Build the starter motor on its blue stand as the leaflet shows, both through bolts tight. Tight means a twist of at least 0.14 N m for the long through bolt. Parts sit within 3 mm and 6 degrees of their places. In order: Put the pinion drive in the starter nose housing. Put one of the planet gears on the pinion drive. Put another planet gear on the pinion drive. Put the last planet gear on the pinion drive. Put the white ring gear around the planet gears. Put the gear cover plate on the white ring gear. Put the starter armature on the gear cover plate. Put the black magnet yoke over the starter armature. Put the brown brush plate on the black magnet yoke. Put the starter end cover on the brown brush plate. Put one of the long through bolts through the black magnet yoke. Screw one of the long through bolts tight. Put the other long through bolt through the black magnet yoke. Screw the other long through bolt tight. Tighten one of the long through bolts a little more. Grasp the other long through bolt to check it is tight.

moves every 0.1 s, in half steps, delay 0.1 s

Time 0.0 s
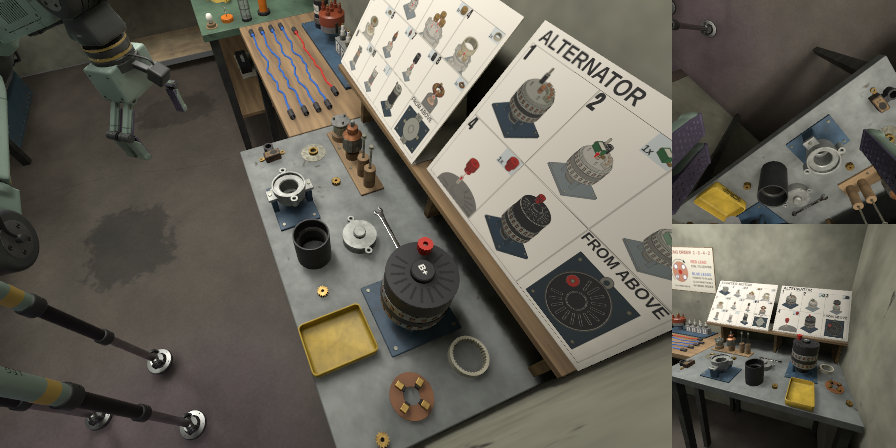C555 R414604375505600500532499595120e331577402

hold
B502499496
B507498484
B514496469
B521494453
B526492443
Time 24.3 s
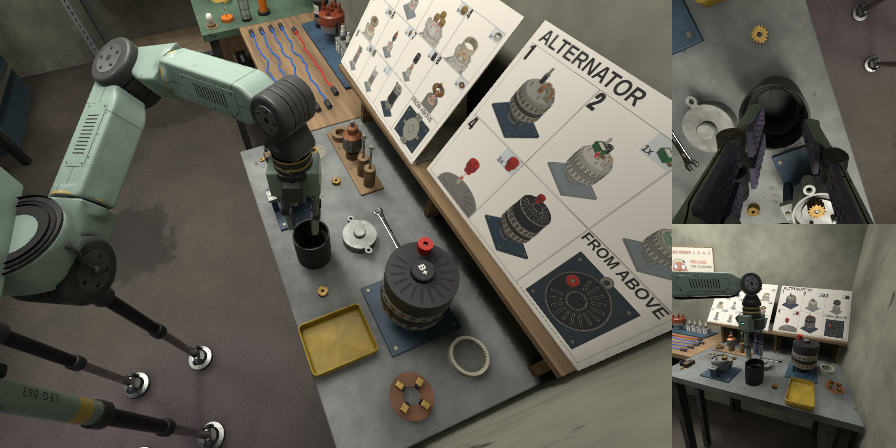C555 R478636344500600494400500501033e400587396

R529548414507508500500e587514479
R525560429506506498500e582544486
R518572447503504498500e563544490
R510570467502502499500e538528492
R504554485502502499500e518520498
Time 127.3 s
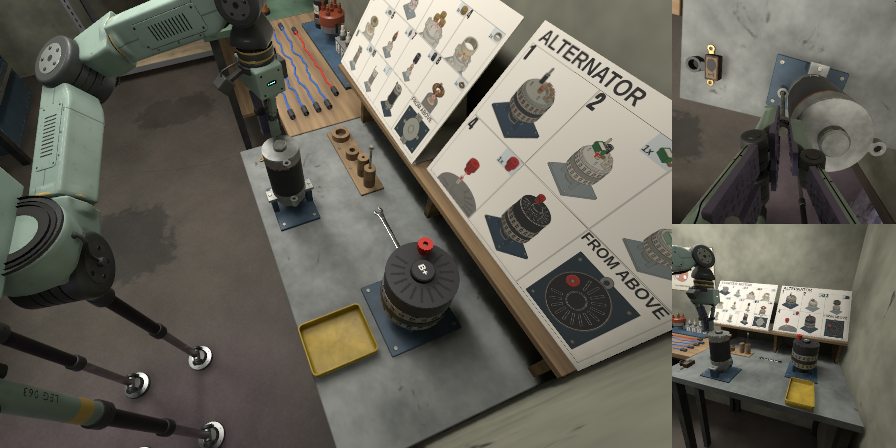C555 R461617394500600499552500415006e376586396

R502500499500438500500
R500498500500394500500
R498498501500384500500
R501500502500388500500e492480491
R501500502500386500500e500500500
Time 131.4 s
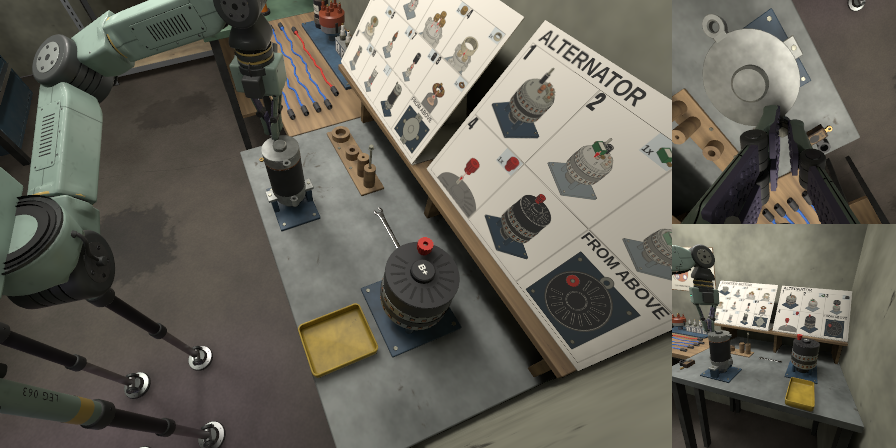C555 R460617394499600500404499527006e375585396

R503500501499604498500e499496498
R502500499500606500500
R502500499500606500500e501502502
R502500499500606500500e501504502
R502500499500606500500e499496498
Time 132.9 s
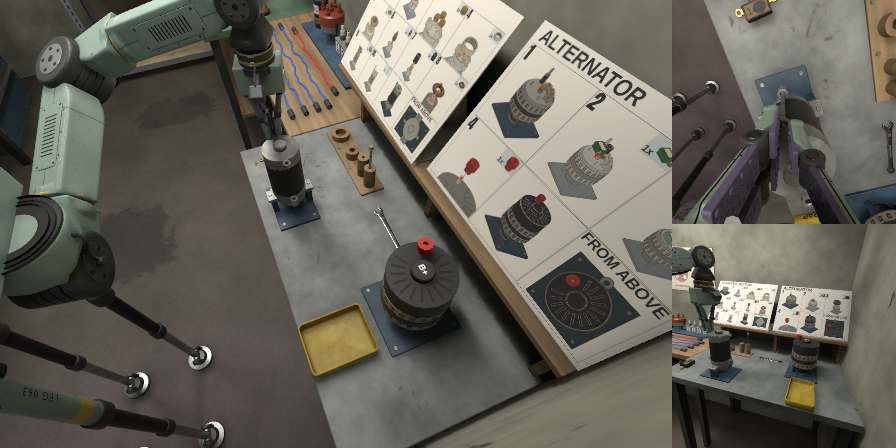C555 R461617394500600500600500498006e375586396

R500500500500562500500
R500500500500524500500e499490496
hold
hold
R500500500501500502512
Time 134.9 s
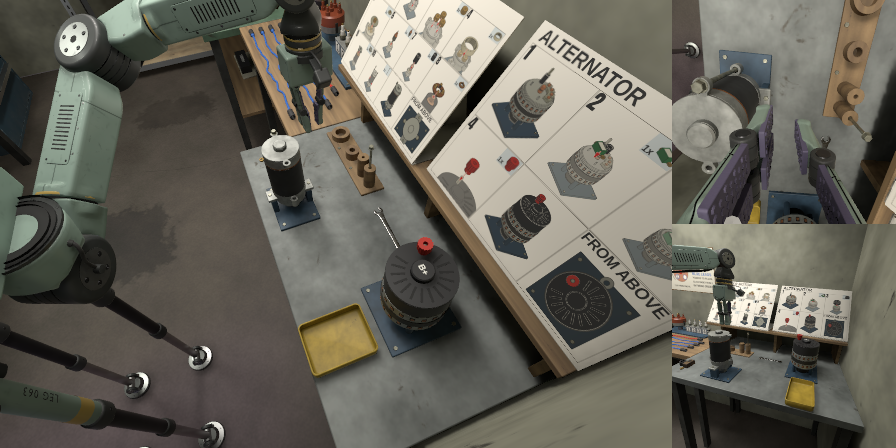C555 R483613395499600500586501552018e396575391

R558520505502422499500
R557520503502422499500
R556520501502422499500
R555522504501424497500
R555524504501424497500
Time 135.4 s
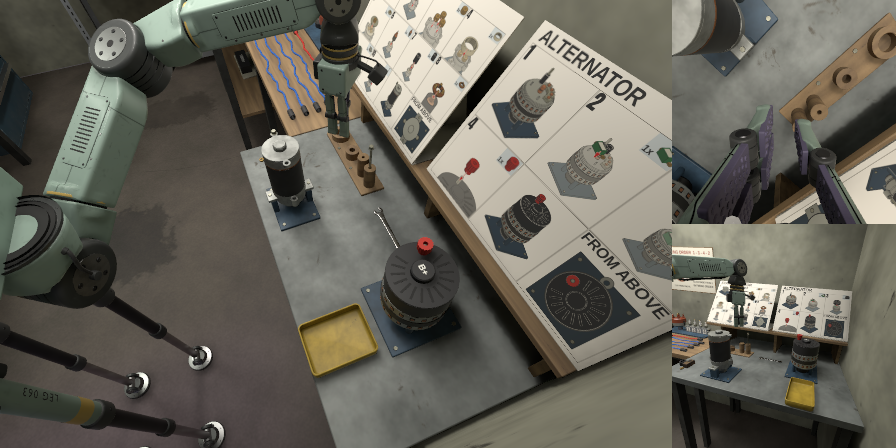C555 R498618396499600500531500595018e411577388

R554526502500426500500
R552528502500432500500
R540528502502446499500
R524524503502464499500
R511514502502482499500
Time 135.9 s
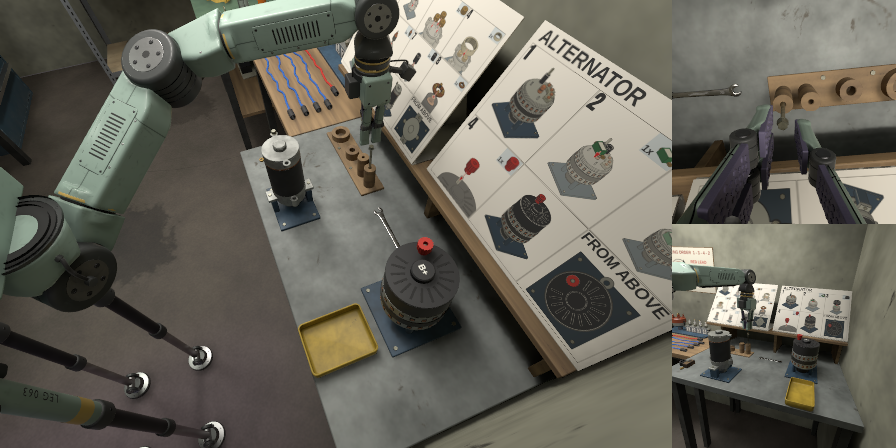C555 R512625396499600500469500595018e424579384

R504504499
hold
hold
R498512501499500498500
R499524503499498498500
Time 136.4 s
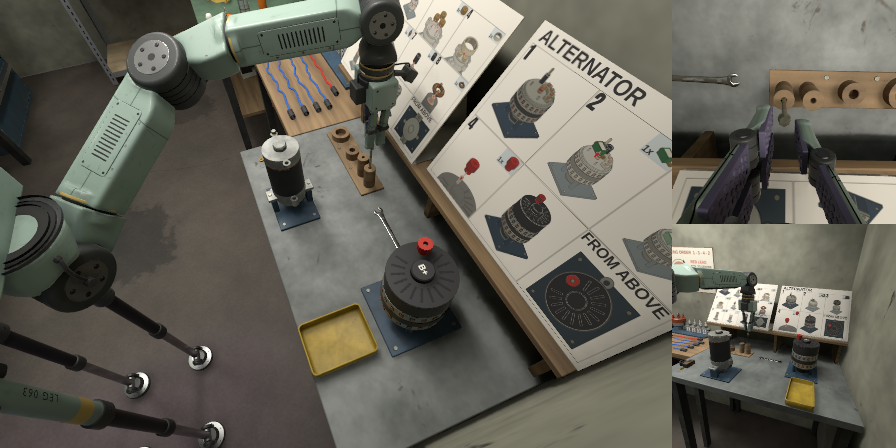C555 R513626397500600500462499592018e425580384

R499528503
R501522502500500500481
R500512500500502500500
R500504500500504500500
hold
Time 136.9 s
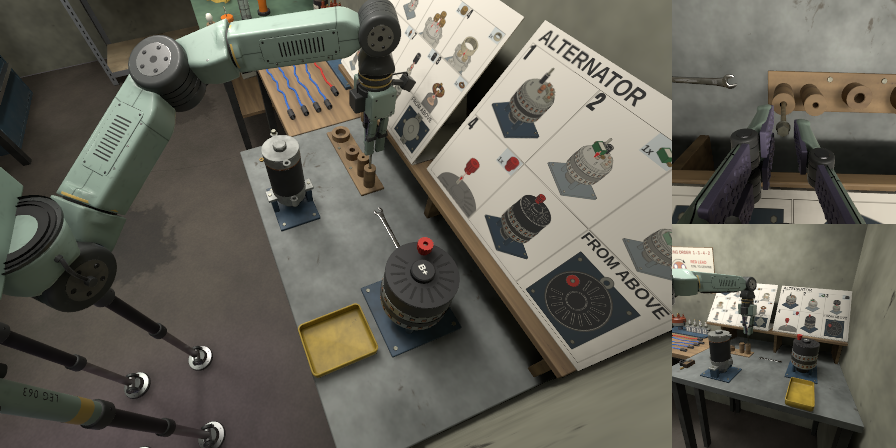C555 R513632397500600500461500592014e424582385

hold
hold
hold
R500478500
R500454500
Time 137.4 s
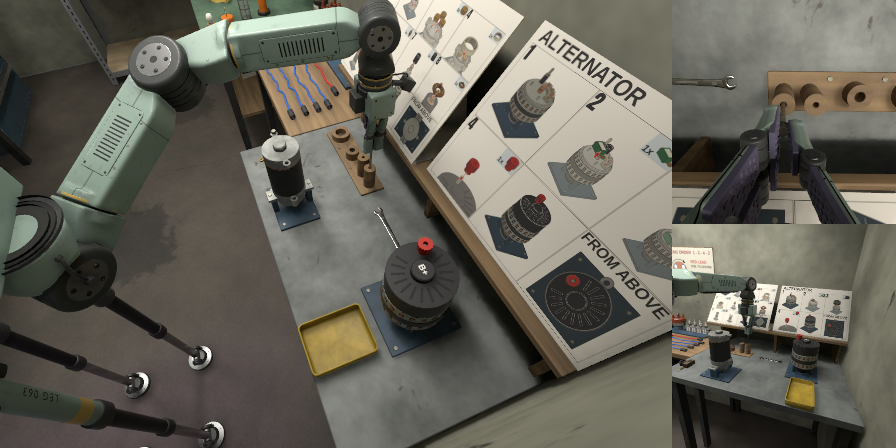C555 R513632397500600500462500593006e424582385

R500438500
R499436498
R491432494499490498500
R481432489499476496500e480480499
R462434482497456492500e455486515
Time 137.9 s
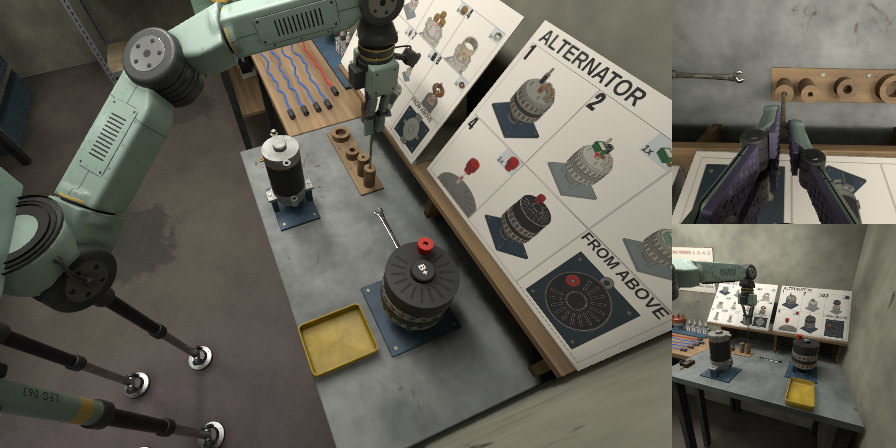C555 R512617396501600500460501592006e425576382

R447440475496438491500e436488523
R440444470494430492500e431490522
R437448467492428496500e438496519
R437452467491428497500e445494515
R439456469492428498500e446484505
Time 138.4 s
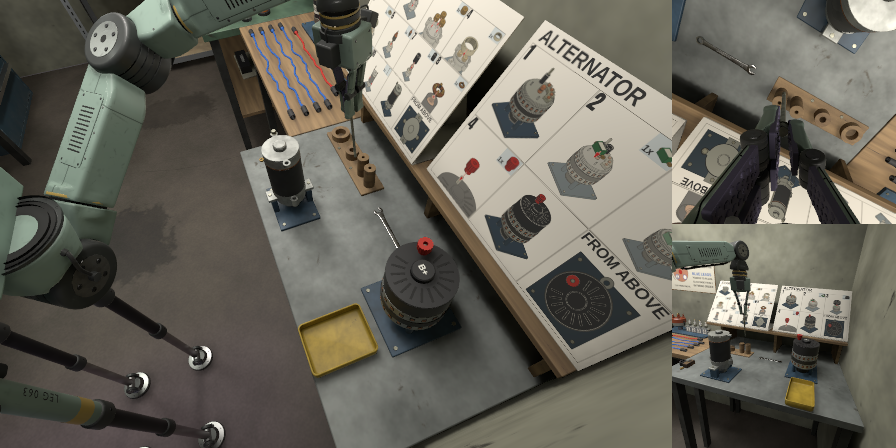C555 R499601390509600500419508558006e409573386

R440458468491428501500e452488503
R440458468491428501500e451482499
R440464470491430501500e454486499
R439464469491428501500e458494502
R437468467489426502500e467506508
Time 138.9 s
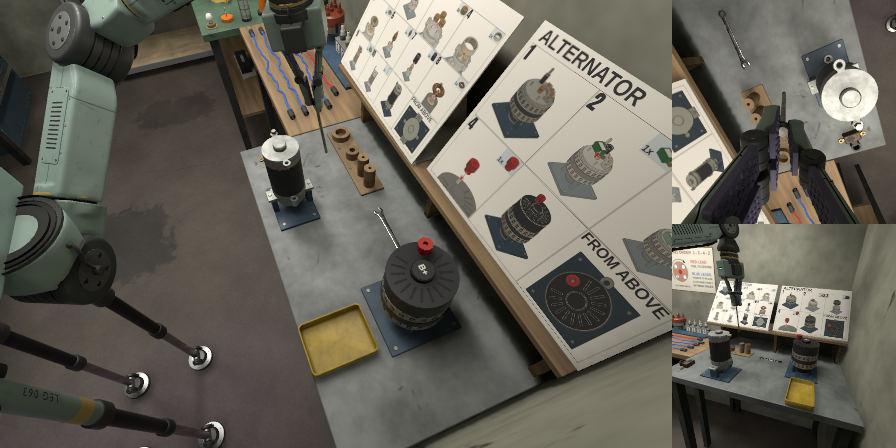C555 R483590382511599500401511496006e395569387

R440472468489430502500e473514510
R444480470492434503500e477518513
R449490474492440503500e478514510
R463506481494456502500e482518512
R479518490496476501500e486518512
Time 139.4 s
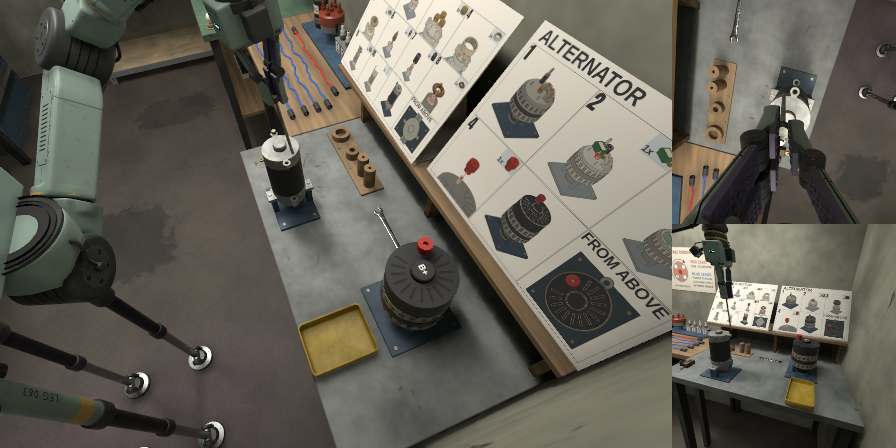C555 R468583373511599500422509438006e387572390

R492516496497490502500
hold
hold
R500500500
hold
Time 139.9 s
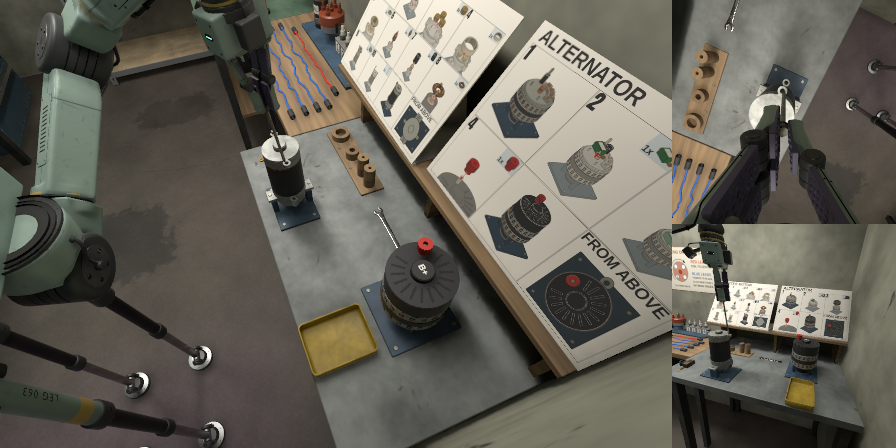C555 R465585372511599499430507429006e385574391

hold
R503502501501500497500
R504508499
R504514499e489496498
R504520499501500502500
R504524499501500504500
R507530500501500504500
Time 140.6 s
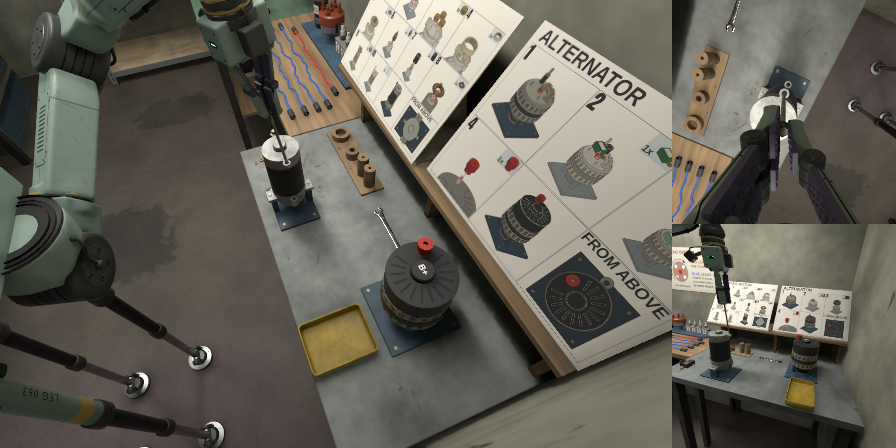C555 R466588372511599499430507429006e384574391

R507536500501500504500
R509538499501500504500e500500500
R509538499501500504500e499498498
R507542500500500507500
R506546501500500507500
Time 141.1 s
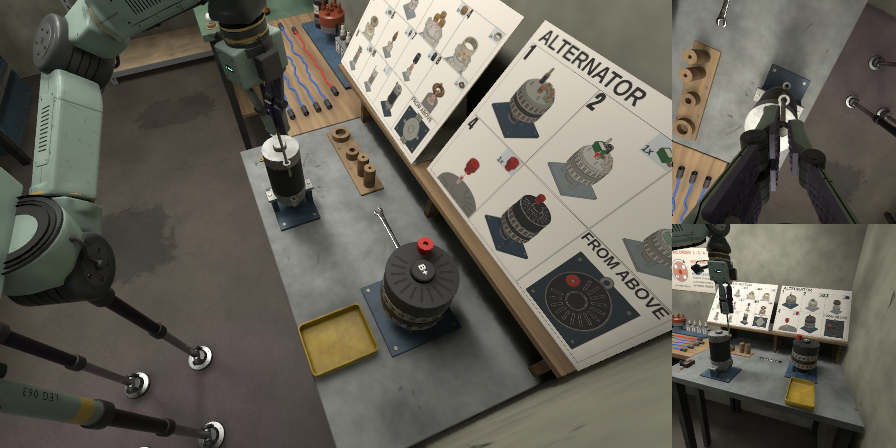C555 R468597372507600500429505429006e384575392

R504546499500500507500
R503542501501500504500
R500542500
R498538501
R498530501
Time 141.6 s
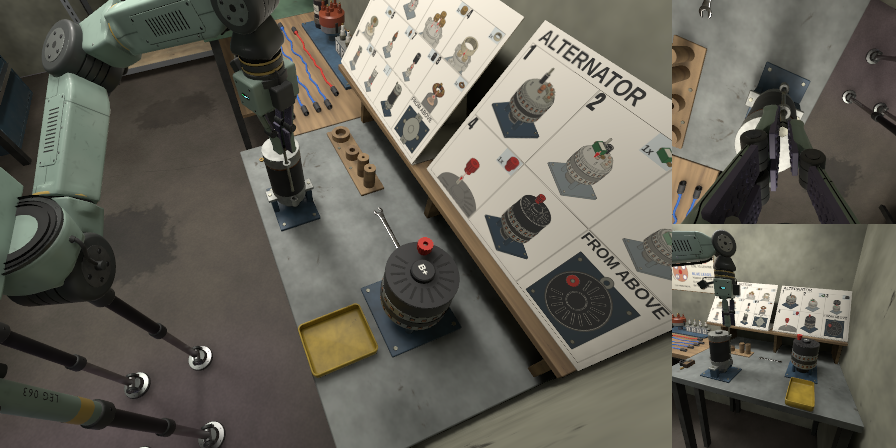C555 R469610372502600500429501429006e385578393

R500524500
R500518500
R500512500
R500506500
hold
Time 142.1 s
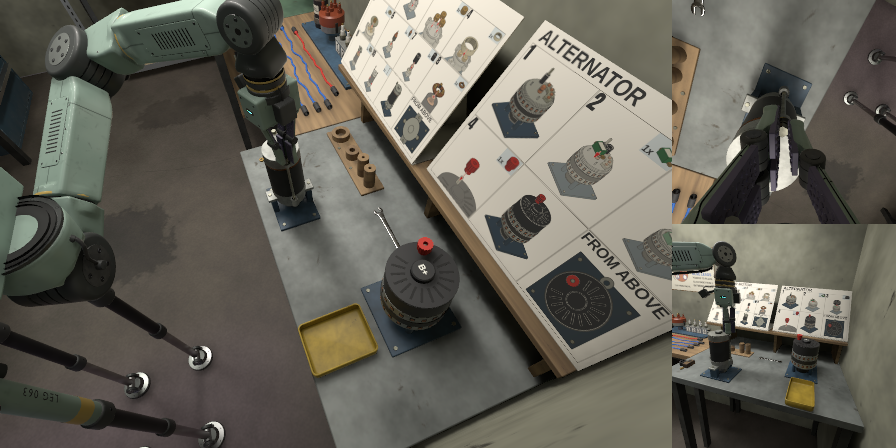C555 R469616372502600500429501429006e384581395

hold
R498500501499506503500
R501500502501518504500
R501500502502554503500e519526511
R499500503501590502500e512526511
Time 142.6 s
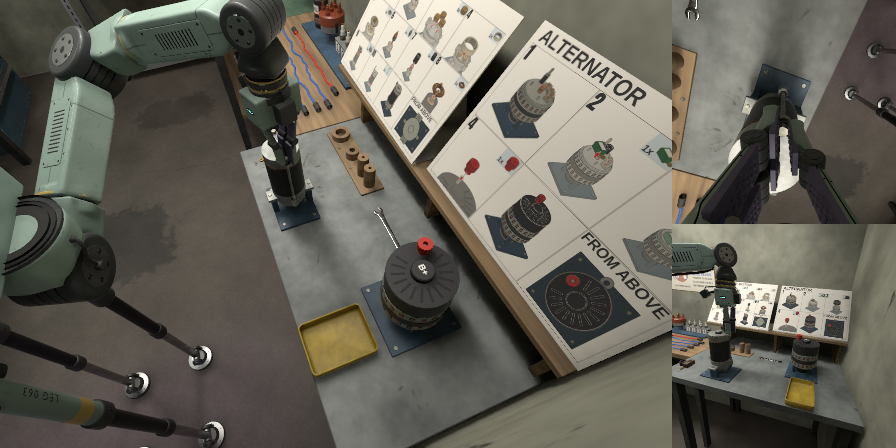C555 R469616372500600500422500437006e385581395

R499500503500608500500e507516507
R501500502500614500500e498500501
R501500502500612500500e500502500
R501500502500612500500e500502500
R501500502500610500500e497498499
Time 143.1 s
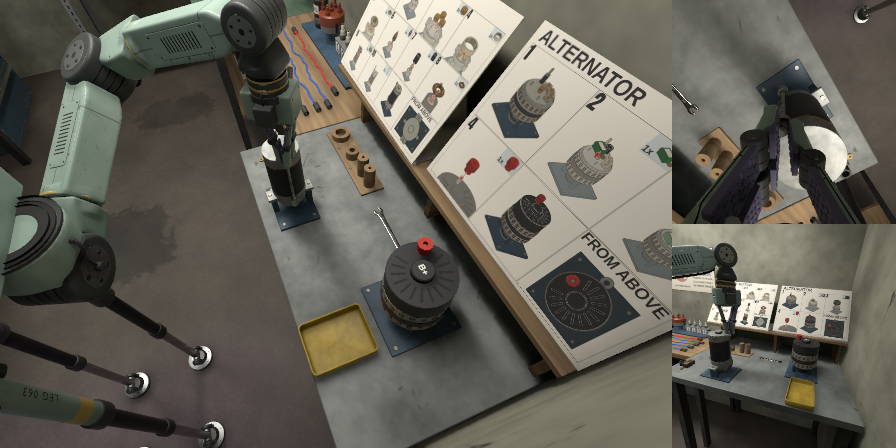C555 R469616372500600500405500530006e387585396

R500500500500614500500e498502501
R500500500500614500500e497498499
R500500500500612500500e501502502
R500500500500610500500e498502501
R500500500500612500500e499498498
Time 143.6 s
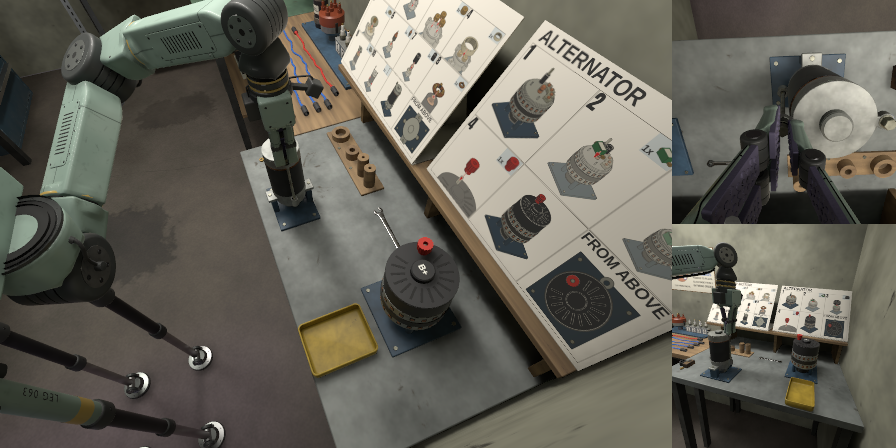C555 R469616372500600500477500597006e387585396

R500500500500612500500e503502501
R500500500500614500500e500498500
R499500498500612500500e500500500
R499500498500612500500e500500500
R499500498500614500500e500500500
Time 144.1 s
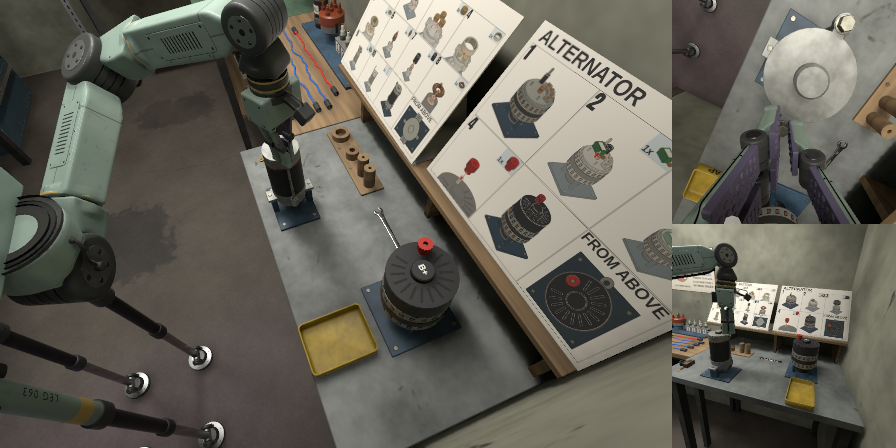C555 R469616372500600500572499570006e388585396

R499500498500612500500e503504501
R499500498501612502500e499498498
R497500499501610502500e500500500
R497500499500614500500e500500500
R497500499500612500500e497498499
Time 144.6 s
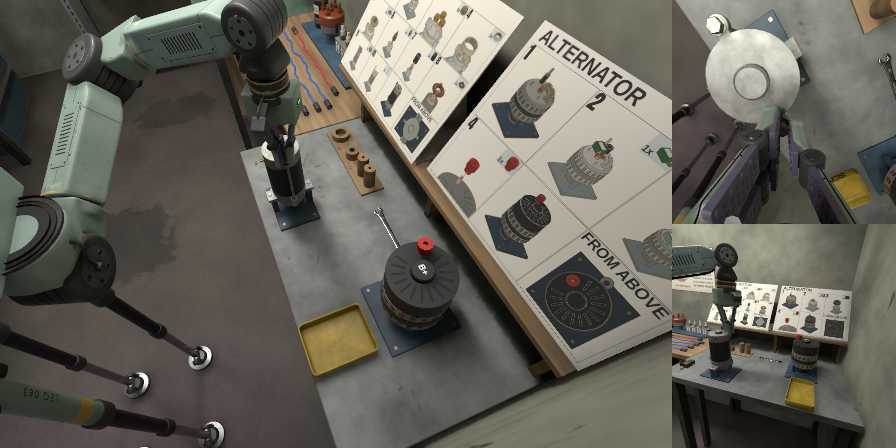C555 R470616372501600500597499474006e388585396

R497500499501610502500e503502501
R498500501501612502500e500498500
R498500501501614502500e505508504
R498500501500598500510
R498500501500524500500
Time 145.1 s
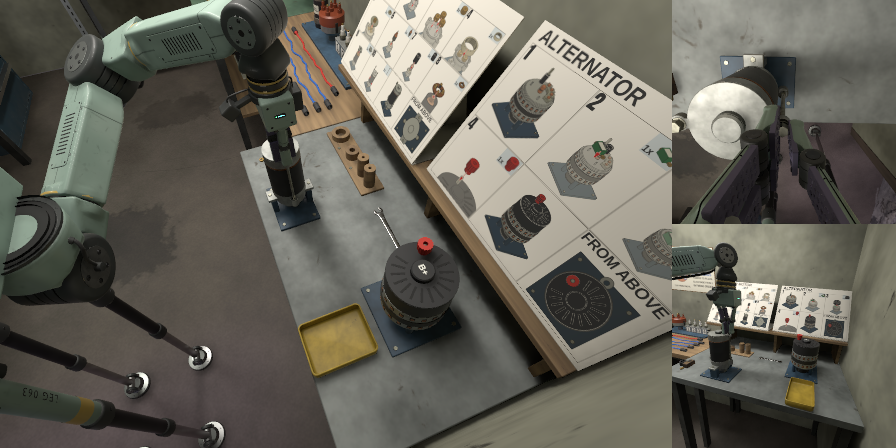C555 R469616372500600500529500404006e388586397

R498500501500438500500e485470488
R499500503501394502500
R499500503501386502500
R498500501500386500500
R500500500500386500500e488474486
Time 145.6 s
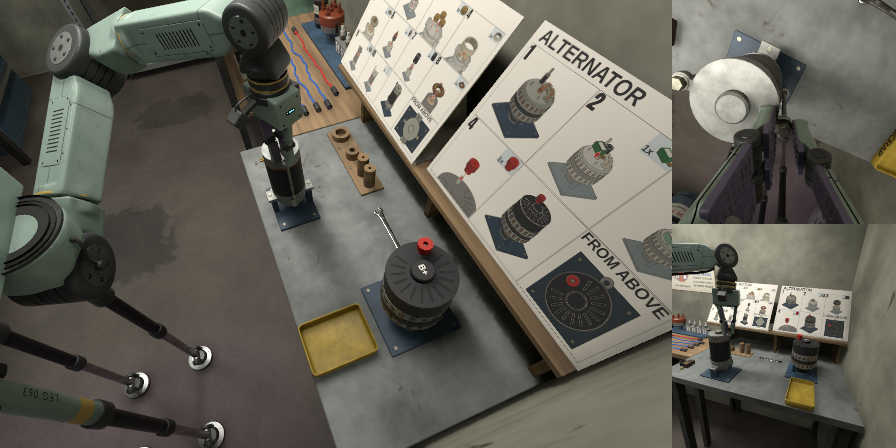C555 R469616372500600500579500439016e386580394

R500500500500384500500e497492495
R501500502500384500500e500500500
R500500500500386500500e498502501
R500500500500386500500e499504503
R500500500500386500500e498502501
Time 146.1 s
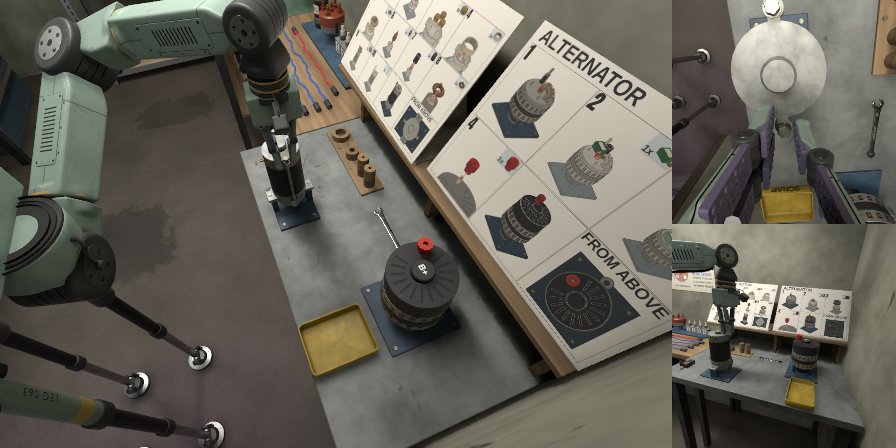C555 R469616372500600500592500539016e384577393

R500500500502388499500e498502501
R500500500502388499500e498502501
R500500500499388498500e496494498
R498500501499388498500e497498499
R498500501500384500500e499504503
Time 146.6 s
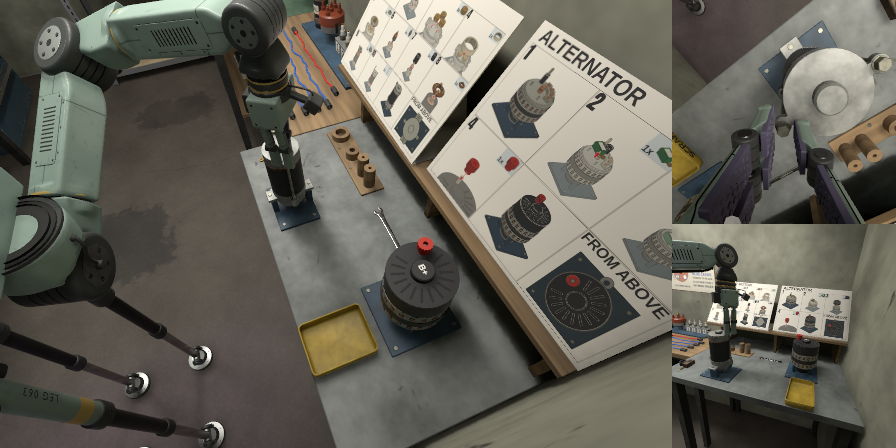C555 R469616372500600500513500599016e384577393

R500500500500388500500e499498498
R500500500500386500500e500500500
R499500498500386500500e502506503
R499500498500384500500e499498498
R500500500500386500500e499498498
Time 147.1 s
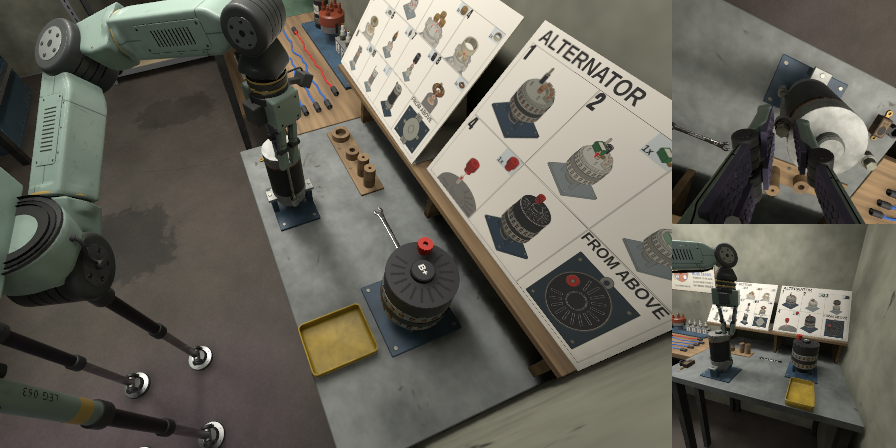C555 R469616372500600500421500562016e384577393

R500500500500386500500e502506503
R502500499499388498500e500500500
R500500500500386500500e500500500
R500500500500386500500e502506503
R502500499500394500500e500500500
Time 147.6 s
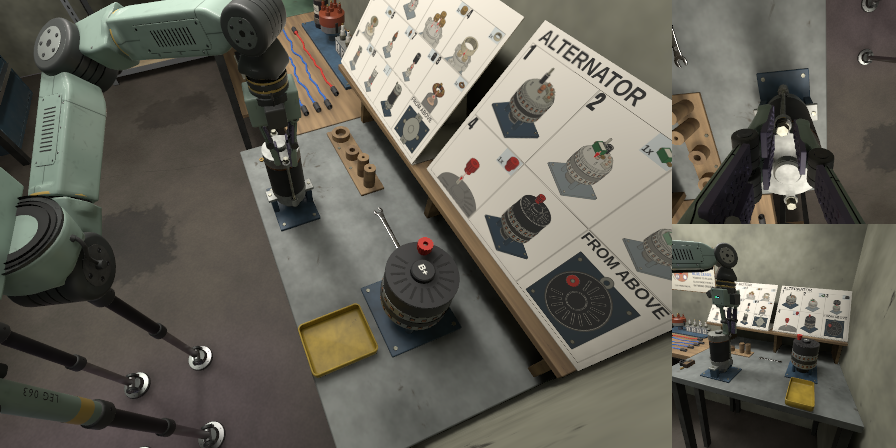C555 R469616372500600500407500463016e384577393

R500500500500432500500
hold
hold
hold
R500500500500494500500
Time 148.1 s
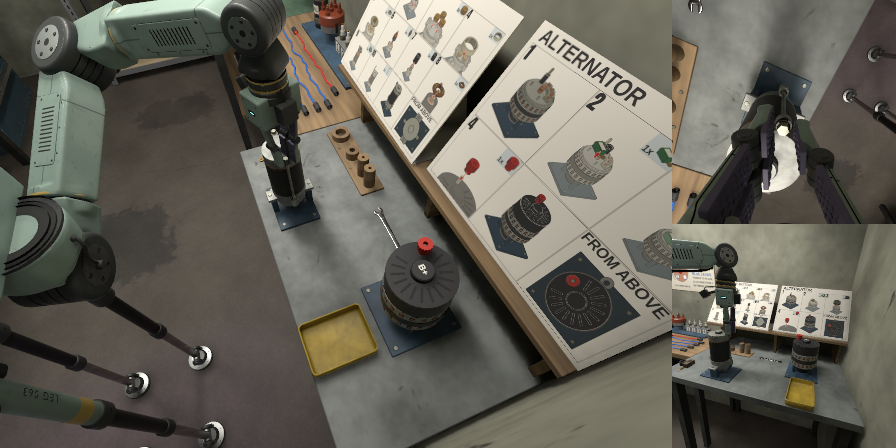C555 R469616372500600500429500430016e383576392

R502500499500486500500e500500500
R502500499500478500500e503508505
R502502499498472501500
R500500500498470501500
R500500500500472500483e501504502
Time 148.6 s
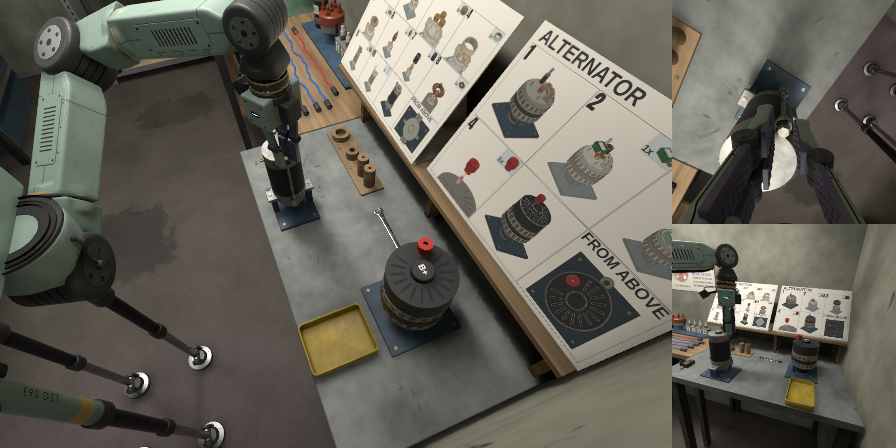C555 R469616372500600500443500418016e384576392

R500500500500486500500
R500502500500512500500
R500500500500552500500
R500500500499588498500
R500500500499606498500e522550522
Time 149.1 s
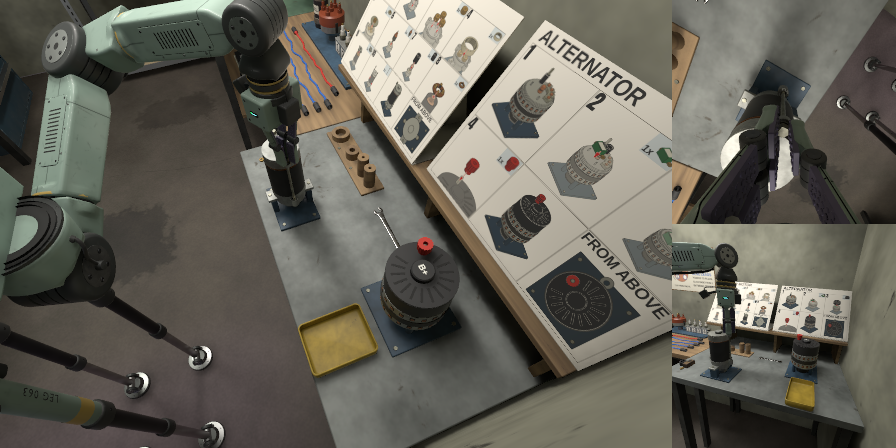C555 R469616372500600500431500428007e385579394

R500500500500610500500e513528513
R503500501500612500500e508510504
R503500501499608498500e500500500
R503500501499610498500e497498499
R502500499501610497500e500502500
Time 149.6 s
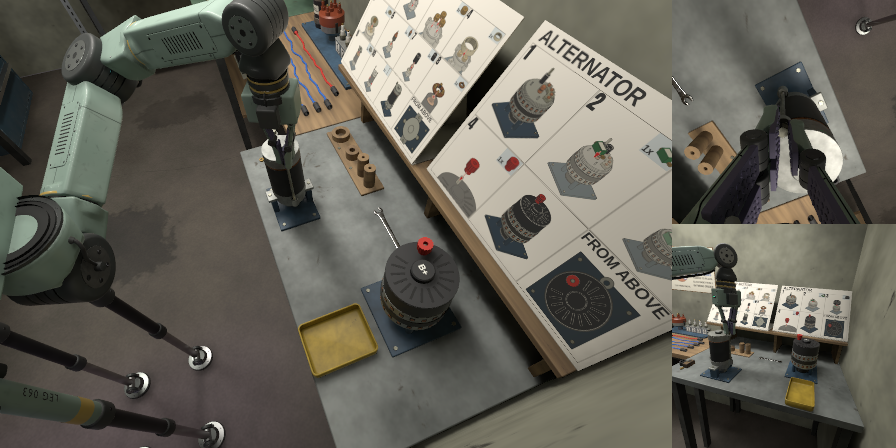C555 R469616372500600499402500519006e388585396

R502500499501610497500e499498498
R502500499499608498500e500500500
R502500499500610500500e500498500
R502500499500610500500e502498499
R502500499500608500500e503502501
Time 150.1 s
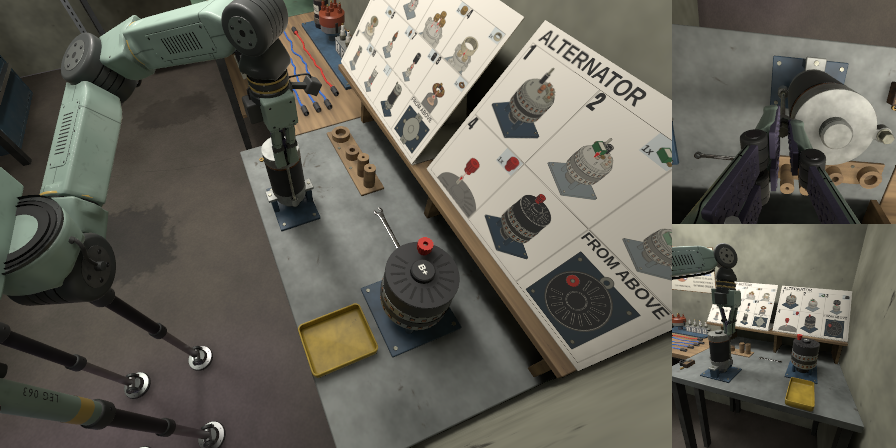C555 R469616372500600500464500593006e387585396

R502500499499608498500e502498499
R502500499499610498500e504506502
R502500499500612500500e503502501
R501500497500610500500e504506502
R501500497500610500500e500500500
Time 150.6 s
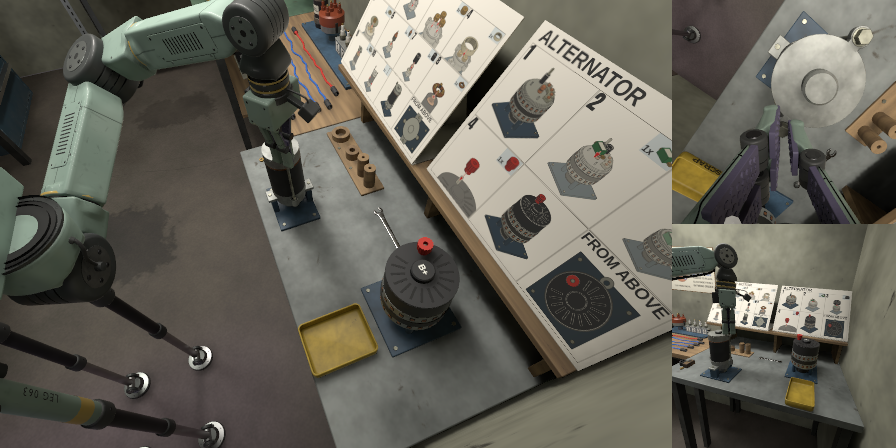C555 R469616372500600500559500581006e388585397

R501500497500610500500e499494498
R501500497500610500500e500500500
R501500497500610500500e499496498
R501500497498610501500e500500500
R499500498500608500500e500500500
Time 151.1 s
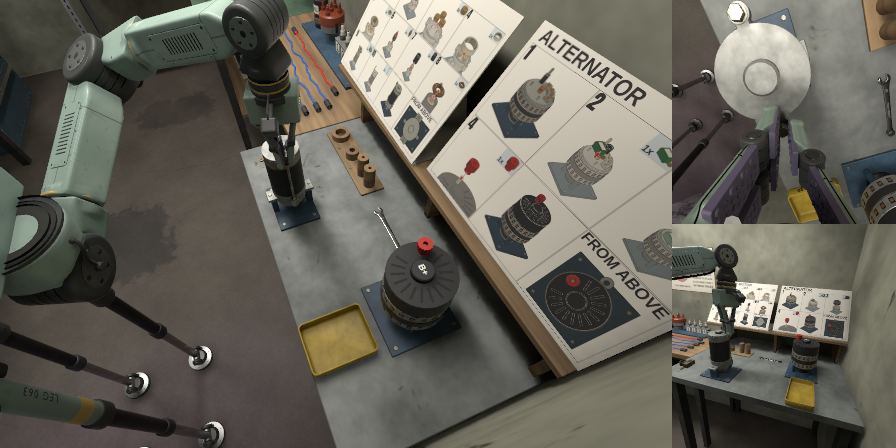C555 R470616372500600500600500493006e388585396

R499500498500608500500e499498498
R499500498500610500500e500500500
R499500498500612500500e499496498
R500500500500610500500e502508503
R500500500500596500510
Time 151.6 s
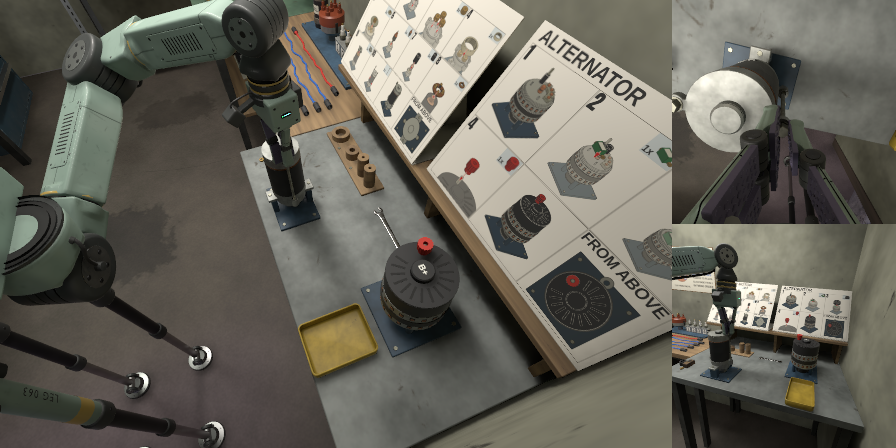C555 R469616372500600500548500412006e388585396

R500500500500520500500
R502500499500436500500
R500500500500394500500e477450479
R499500503500386500500
R499500503500388500500
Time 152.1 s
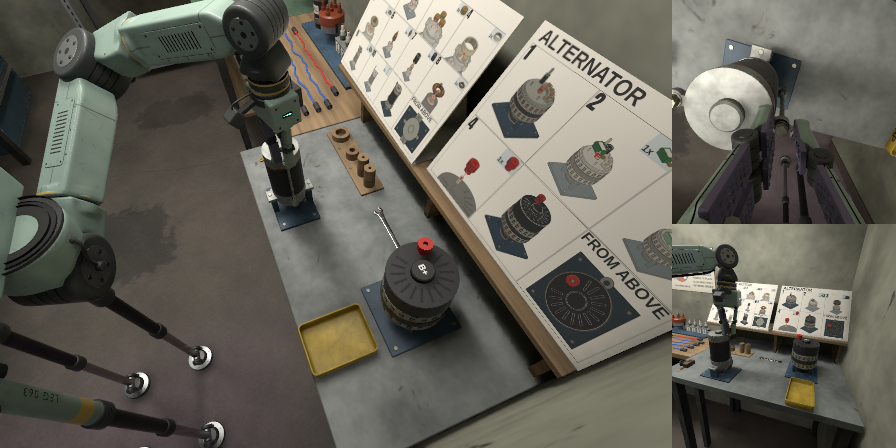C555 R469616372500600500568500427016e386582395

R500500500500388500500e491478489
R500498500500386500500e501502502
R501500502500386500500e499504503
R501500502500386500500e497500499
R500500500500386500500e499506503
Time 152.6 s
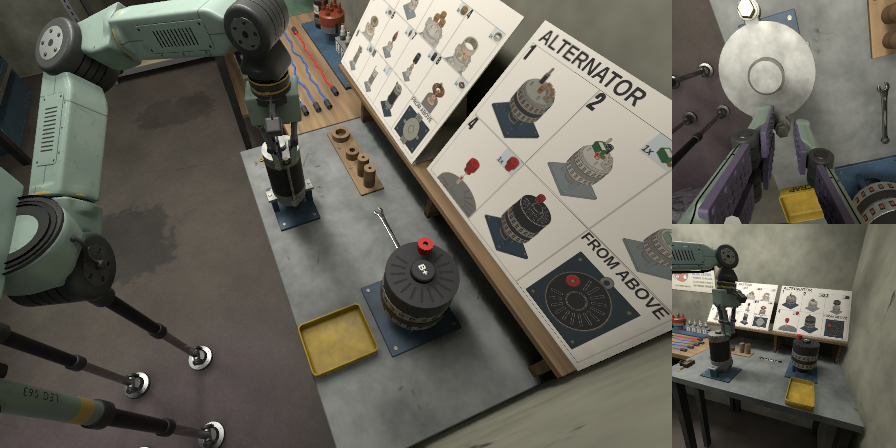C555 R470616372500600500598500522016e384577393

R500500500500388500500e498500501
R500500500500386500500e497498499
R497500499500386500500e497498499
R498500501500388500500e497500499
R500500500500388500500e498500501
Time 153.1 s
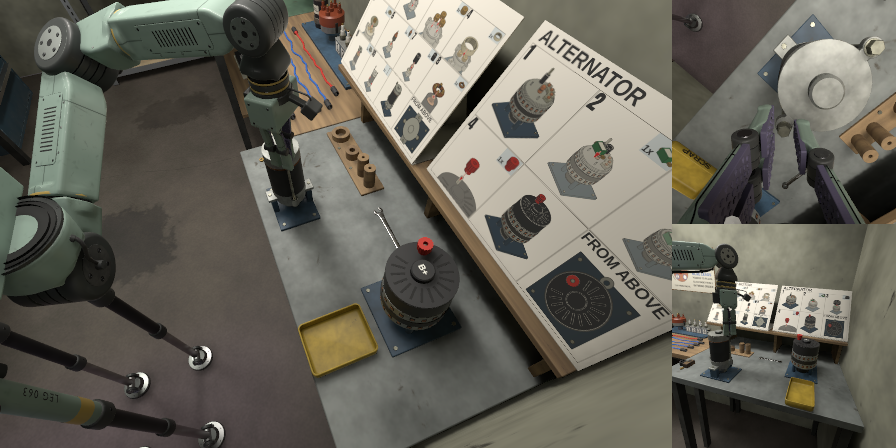C555 R469616372500600500531500595016e384577393

R500500500500386500500e500502500
R499500498500386500500e500500500
R500500500500386500500e500502500
R500500500500388500500e500500500
R500500500500386500500e500500500
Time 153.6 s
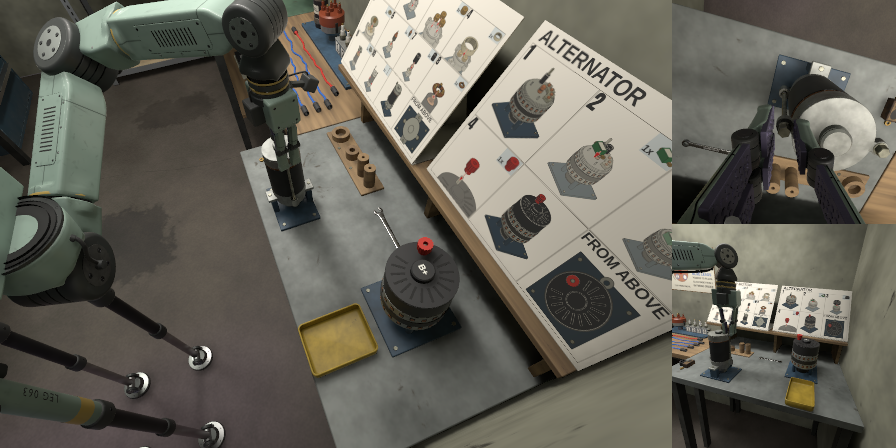C555 R469616372500600500434500575016e384577393

R499500498500386500500e500500500
R499500498500386500500e501502502
R500500500498388501500e501502502
R500500500498388501500e503500501
R500500500500386500500e502500499
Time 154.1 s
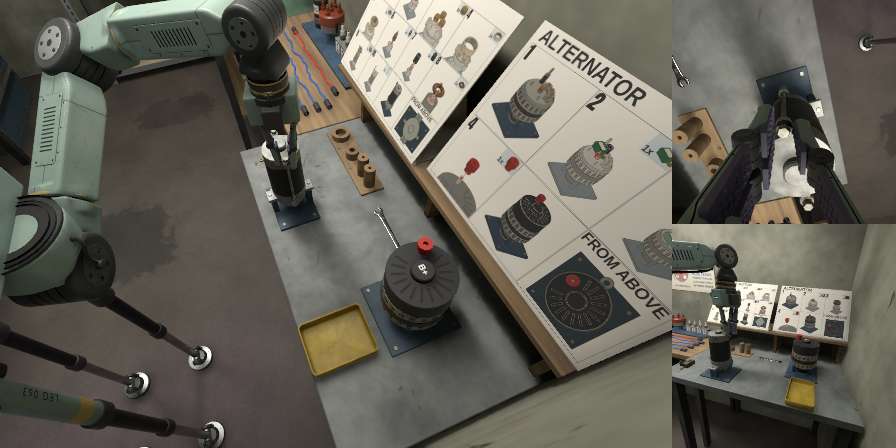C555 R469616372500600499402500481016e384577393

R500500500500394500500e498494497
R500500500500432500500
hold
R500500500500496500500
hold
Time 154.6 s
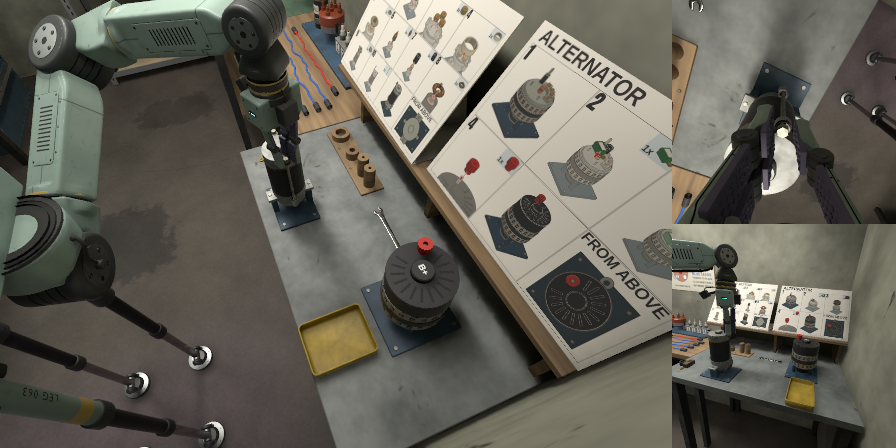C555 R469616372500600500431500427016e383575392

R500500500500500500483
R500498500
R500498500501510502500
R500498500501548502500e513526513
R500498500500590500500
R501498502499608498500
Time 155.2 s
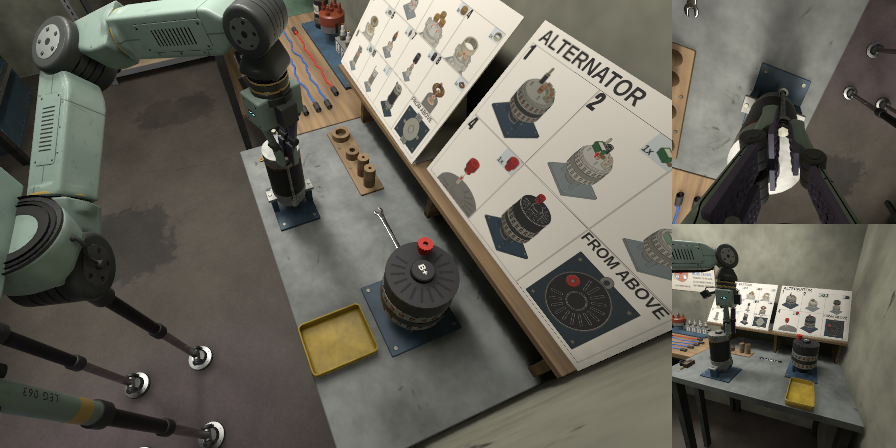C555 R469616372499600500421500438007e384577393

R503498501499612498500
R503498501500614500500e511520509
R503498501500610500500e496492498
R503500501499614498500e496494498
R503500501499616498500e497500499
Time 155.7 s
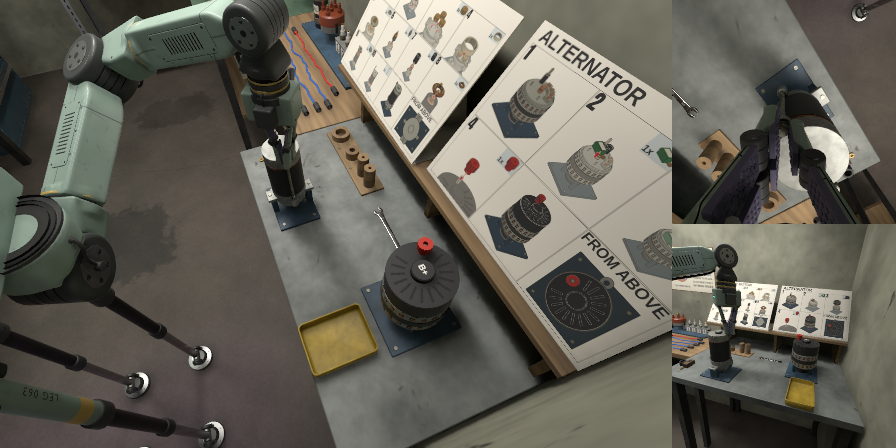C555 R469616372499600500406499533006e388585396

R503500501499616498500e499498498
R502500499499614498500e501504502
R502500499499612498500e500498500
R502500499500612500500e503500501
R502500499500610500500e504500499
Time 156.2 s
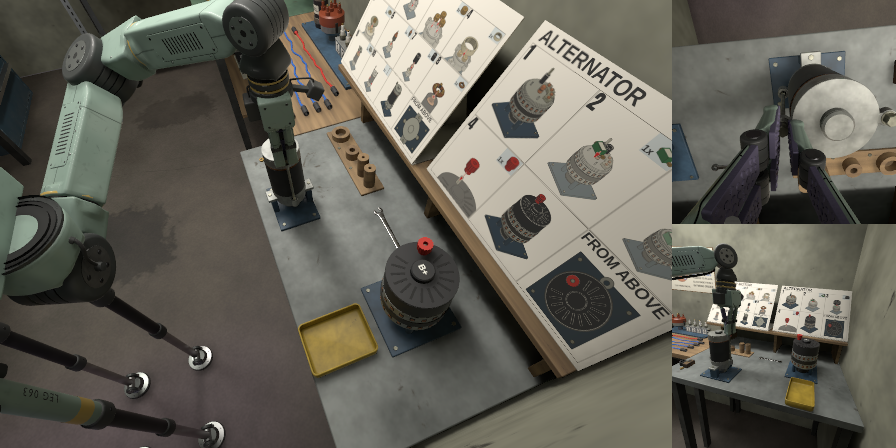C555 R469616372500600500483500598006e387585396

R502500499500614500500e502498499
R502500499499614498500e503502501
R502500499500614500500e502498499
R502500499500612500500e503502501
R501500497500612500500e500500500
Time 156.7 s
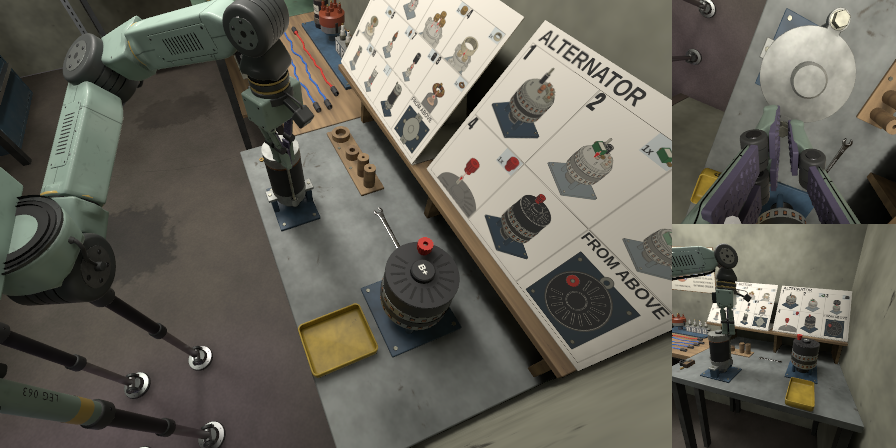C555 R469616372500600500575500566006e388585396

R501500497498612501500e497498499
R501500497498612501500e503502501
R499500498500612500500e502498499
R500500500500614500500e500502500
R500500500500612500500e500500500
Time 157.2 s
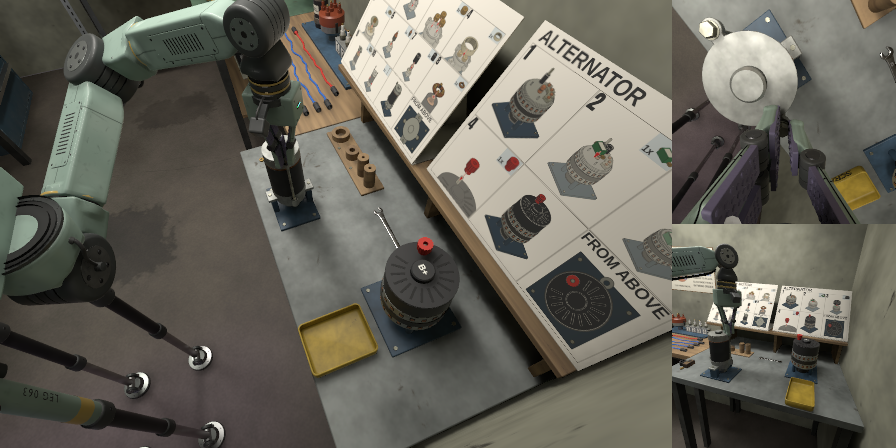C555 R470616372500600500595500468006e388585396

R500500500500612500500e497498499
R500500500500614500500e501504502
R500500500500598500510
R500500500500520500500
R501500502500436500500e487468487
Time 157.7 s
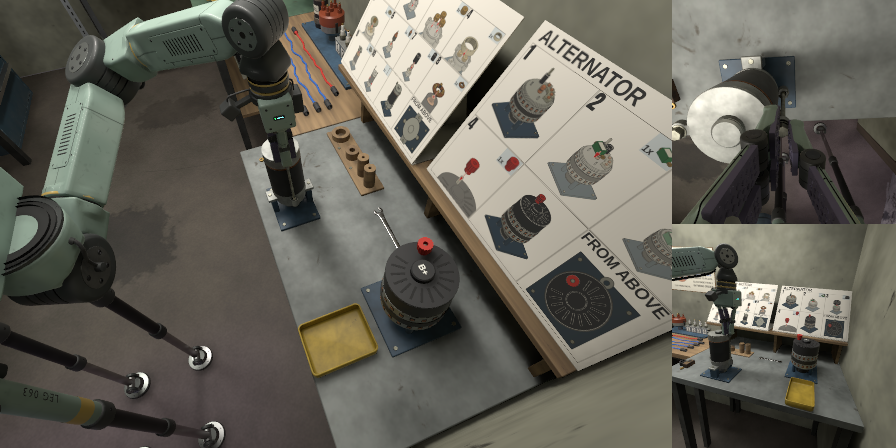C555 R469616372500600500525500403007e389587397

R500500500500394500500
R500498500500388500500
R501500502500386500500e486466486
R501500502500388500500e491478489
R500500500500388500500e496496498
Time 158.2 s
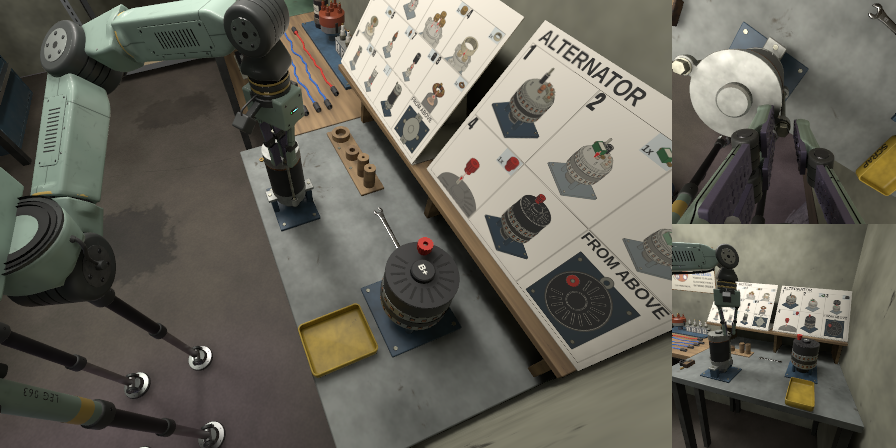C555 R470616372499600500588501453016e385578393

R500500500499388498500e499508503
R500500500500384500500e497500499
R498500501500388500500e498500501
R500498500500388500500e497496499
R500500500500386500500e497498499
